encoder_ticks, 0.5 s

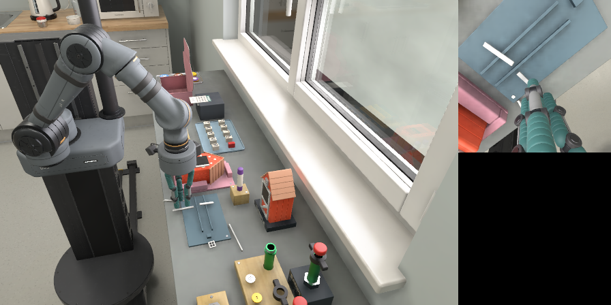R joints -8 -66 31 109 -12 47 -30, 312 358 863, -1 -1 -100, 100 3 -1, 21. Torso joints 709. Camera 1037 318 1557, -79 20 -58, 24 97 1
1958,1297,2398,3293,1912,2583,1701,21,709

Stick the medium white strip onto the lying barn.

1963,1294,2412,3298,1915,2558,1710,21,709
